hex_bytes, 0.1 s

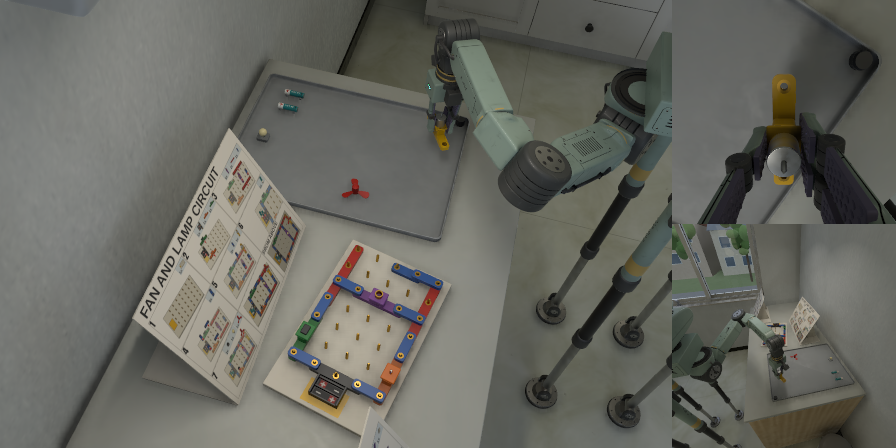R 270 1133 1087, 0 100 0, 97 0 23, 26. Base. Camera 1227, 2 82 58, 100 -3 0

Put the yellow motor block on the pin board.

72072F7DD802804747DC4800800800
